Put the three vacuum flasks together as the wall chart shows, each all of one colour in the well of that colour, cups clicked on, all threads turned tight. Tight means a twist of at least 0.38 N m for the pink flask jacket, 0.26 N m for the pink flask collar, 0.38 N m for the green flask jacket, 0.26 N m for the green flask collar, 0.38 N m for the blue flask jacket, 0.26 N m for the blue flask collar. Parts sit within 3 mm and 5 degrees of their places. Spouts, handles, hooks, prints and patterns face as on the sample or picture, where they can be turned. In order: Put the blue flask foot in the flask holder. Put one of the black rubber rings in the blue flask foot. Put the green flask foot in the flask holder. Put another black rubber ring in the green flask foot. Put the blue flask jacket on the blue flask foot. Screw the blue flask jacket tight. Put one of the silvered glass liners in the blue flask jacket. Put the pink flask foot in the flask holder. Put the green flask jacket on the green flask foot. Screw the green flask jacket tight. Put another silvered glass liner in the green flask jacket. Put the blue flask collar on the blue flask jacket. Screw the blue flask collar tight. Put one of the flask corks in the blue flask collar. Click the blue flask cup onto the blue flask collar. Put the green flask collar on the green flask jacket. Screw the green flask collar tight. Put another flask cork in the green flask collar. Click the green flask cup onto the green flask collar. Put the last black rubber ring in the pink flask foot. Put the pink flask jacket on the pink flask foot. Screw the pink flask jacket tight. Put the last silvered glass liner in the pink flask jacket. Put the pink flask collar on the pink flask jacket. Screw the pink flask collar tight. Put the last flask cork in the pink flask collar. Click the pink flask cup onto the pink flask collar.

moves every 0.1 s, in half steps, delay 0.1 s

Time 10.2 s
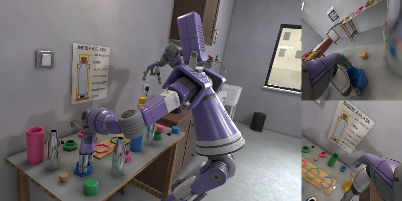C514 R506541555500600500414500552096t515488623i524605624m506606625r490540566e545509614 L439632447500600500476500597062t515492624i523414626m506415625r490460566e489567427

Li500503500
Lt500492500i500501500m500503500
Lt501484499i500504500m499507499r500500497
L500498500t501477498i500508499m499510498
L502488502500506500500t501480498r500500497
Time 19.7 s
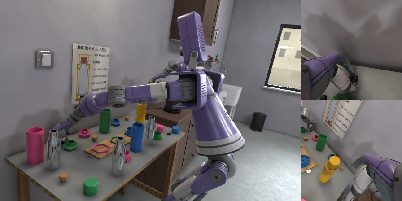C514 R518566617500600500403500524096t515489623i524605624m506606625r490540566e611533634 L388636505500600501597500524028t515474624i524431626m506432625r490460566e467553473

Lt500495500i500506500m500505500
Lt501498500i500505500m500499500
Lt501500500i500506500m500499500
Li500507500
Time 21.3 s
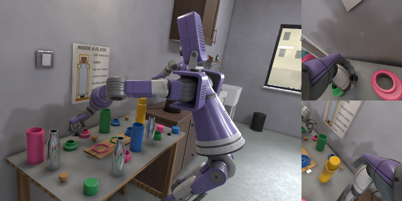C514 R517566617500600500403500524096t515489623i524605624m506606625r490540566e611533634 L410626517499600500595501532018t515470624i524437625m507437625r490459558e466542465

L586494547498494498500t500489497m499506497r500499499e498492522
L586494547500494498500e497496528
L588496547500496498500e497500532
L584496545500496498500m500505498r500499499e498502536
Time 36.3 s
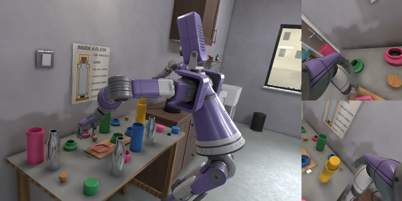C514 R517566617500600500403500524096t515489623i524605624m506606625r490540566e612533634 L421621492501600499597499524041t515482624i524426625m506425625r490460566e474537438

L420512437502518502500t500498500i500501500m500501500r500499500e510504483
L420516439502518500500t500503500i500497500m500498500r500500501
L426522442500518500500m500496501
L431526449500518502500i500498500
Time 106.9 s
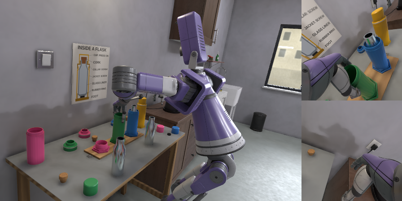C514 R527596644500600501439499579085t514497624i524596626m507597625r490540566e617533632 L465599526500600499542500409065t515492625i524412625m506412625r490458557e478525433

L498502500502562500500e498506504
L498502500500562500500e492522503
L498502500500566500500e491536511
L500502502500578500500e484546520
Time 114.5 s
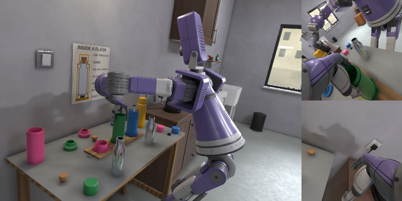C514 R527596644500600501439499579085t514497624i524596626m507597625r490540566e616533632 L465600526500600501418500443065t520493625i523413625m505414625r489457556e469534450

Lt485474495i501513499m503513498
hold
R500498500t501503500i500499500m500498500 Lt490479498i501510500m501510499
R498482498500502500500t501508500i500494500m500492500 L500500500t495492500i500504500m501504500
R496460496500506500500t500512500i500490500m500488500 L500498500t500501500i500499500m500499500
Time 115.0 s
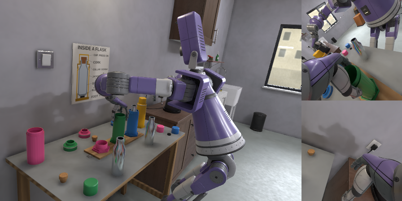C514 R527595644500600501440499580079t515500624i524594626m507594625r490540566e617533632 L465600526500600501418500443065t520494625i523413625m505414625r489457556e469534450

R490438483500508500500t500512500i500490500m500488500 Li500499500m500499500
R483424468500508500500t500511500i500490500m500489500 L500498500500502500500t499501500i500498500m500498500
R473430449500508500500t500504500i500492500m500495500 L500484500500490500500t499502500i500498500m500498500
R463444432500508498500t500503500i500496500m500496500e435454509 L500468500500476500500t498505500i500495500m500495500r500500501
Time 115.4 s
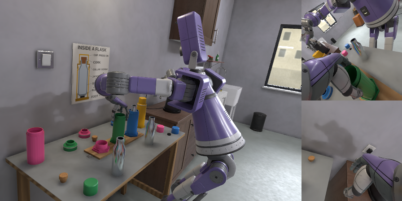C514 R523580637499600501445499583053t515513624i524581626m507581625r490540566e612528634 L465598526500600500419500442070t520496624i523411625m505411625r489457556e469533449

R456460417500508498500t499500500i500500499e417448508 L496446502500468500500t497508500i500492500m501492500r500501505
R453476411500510500500t500506499i500498499m500495499r500500499e405450502 L487436507500466500500t495497500i501503500m502503500r501503510
R451488409498508500500t500499500i500499500m500499500r500499500e398458496 L467470525500466500500t496488500i501512500m502511500
R451496409498508500500t501506499i500496500m500497499r500500499e393460487 L446518541500466498500t498488500i500512500m501512500
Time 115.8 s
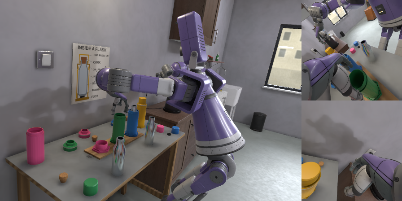C514 R514574618500600501450499587047t515516624i524579625m506577625r490540566e592518634 L462588528499600500435500424069t516496625i524412625m506412625r490460564e471529445

R456502405500508500500t500499500i500499500m500502500r500500501e390464479 L435554542500466498500t499489500i500511500m500511500
R462500402500508500500m500501500 L434564533500468500500t500497500i500505500m500505500
R472500397498508500500i500501500 L438572518500466502500t500497500i500504500m500504500
R480500397498508500500 L440576500502466502500t500498500
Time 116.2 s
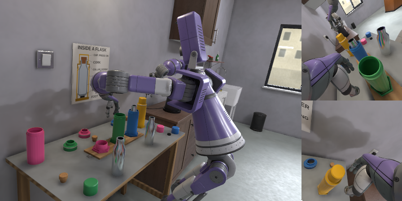C514 R505574597500600501456499590048t515516624i524578625m507578625r490540566e568511628 L448601535500600500456500410050t515487625i524421625m507421626r490460566e468534453

R489500396500508500500 L442574480502472502500t500499500i500502500m500502500e500530502
R495502395500508500500e408466432 L443572464500478502500t500491499i499505500m500505499r500499498e502528496
R505502396498508500500e420454421 L448564454500486502500t500498500i499500500m500499500r500499500e500532496
R513500397498510500500e428464418 L457560451i500499500m500498500r500500501e502536498
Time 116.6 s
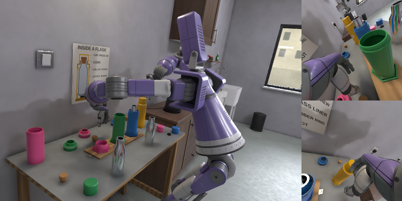C514 R504575574500600501461499592048t515515624i524578625m507578625r490540567e548504614 L436617529500600500472500404041t515481624i523425625m506425625r490459565e468541453

R520500400500508500500e437460411 L466544462t500503500e502528502
R522504400500508500500e441464405 L477534473e502520504
R526508400498508498500e443486408 L488516485
R526516402498508498500 L497506494500500500500
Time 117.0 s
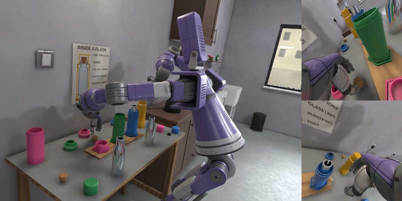C514 R509575553500600501467499594048t515515624i524578625m507578625r490540567e534498594 L430624523500600500472500404046t515484624i524423625m507422625r490460566e469546454

R523530410498508500500e440540421
R520542420498508500500e436580437
R513546447498508500500e449592465
R507546473500508500500e466578480 L500500502
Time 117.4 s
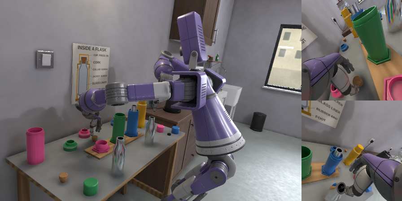C514 R513583536500600501473499596048t515515624i524578625m507578625r490540567e522512580 L430624522500600500472500404047t515484624i524423625m507422625r490460566e469546454

R505530490e485544492
hold
hold
hold
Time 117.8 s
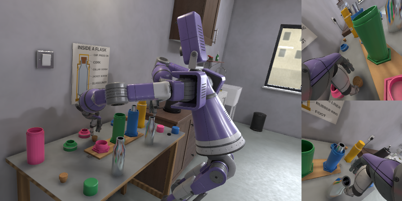C514 R514587535500600501475499597048t515515624i524578625m507578625r490540567e520517579 L430624523500600500472500404047t515484624i524423625m507422625r490460566e469546454

R498514502498502500500
R496528502t500503500i500497500m500498500e494534503
R496536500t500504500i500499500m500499500r500500499e491554507
R498536500t501508500i500496500m500497500r500500497e493560509
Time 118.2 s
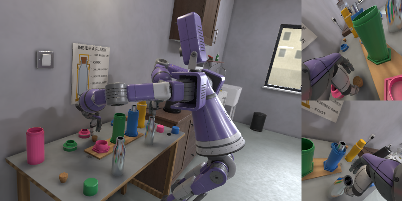C514 R513592535500600500476500597045t515517624i524576625m506577625r490540566e519524580 L431624522500600500472500404047t515484624i524423625m507422625r490460566e468546454

R500528500t500503500i500496500m500496500r500500499e496546504
R502524500t500503500i500495500m500496500r500500501e497536506
R500510500t499503500i500496500m500496500
Ri500496500m500496500r500500501
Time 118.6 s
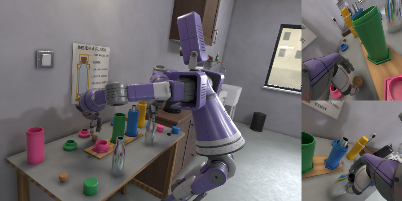C514 R513597535500600500476500597036t515521624i524571625m506573625r490540566e518531580 L430624523500600500472500404047t515484624i524423625m507422625r490460566e469546454

Rt500503500i500496500m500496500
Rt500503500i500496500m500496500
Rt500499500i500496500m500495500
Rt501504500i500499500m500499500
Rt501511498i499497499m500497499r500500497
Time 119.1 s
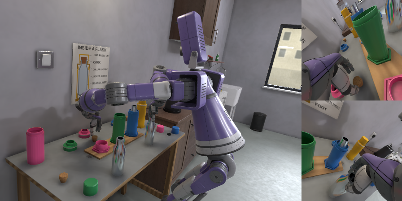C514 R513597535500600500476500597032t515521624i524567625m506568625r490540566e518531580 L430624523500600500472500404047t515484624i524423625m507422625r490460566e469546454

Rt502519496i499495499m500495498
R500498500i499493498m499493497r500500497
R500494500500498500500t501517496i499491498m499491497r500500497
R500480500500488500500i499490498r500500497
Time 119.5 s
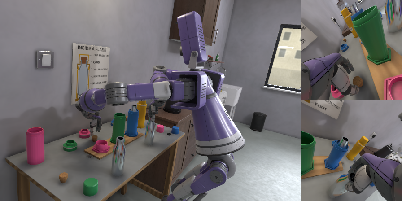C514 R513597535500600500476500597029t515525624i524568625m506569625r490540563e518531581 L430624523500600500472500404047t515484624i524423625m507422625r490460566e469546454

R498464500500474500500r500500497
R494442499500468500500r500500497
R486422499500468500500e517414514
R474412495500466500500t501517495r500501497e529394513
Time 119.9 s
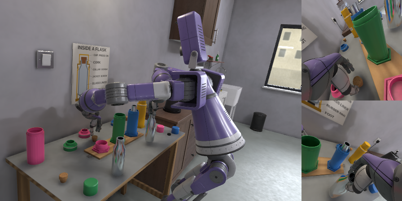C514 R512587535500600500458500591029t515524624i524567626m506568625r490540559e521520583 L430624523500600500472500404047t515484624i524423625m507422625r490460566e469546454

R463408492500466500500e539392514
R453414491500468500500e543404508
R443418490500468500500m500491497r500501499e541422508
R435424487500466500500e531452511
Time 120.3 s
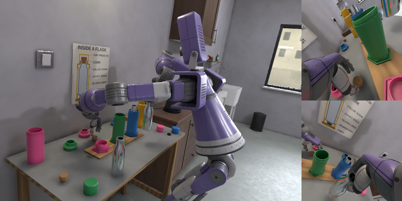C514 R503568533500600500437500578029t515525624i524567626m506568625r490541557e529500585 L430624523500600500472500404047t515484624i524423625m507422625r490460566e468546454

R431430487500466500500e519476512
R429438489500468500500t501517496r500501499
R423440488500468502500
R421444486500476502500
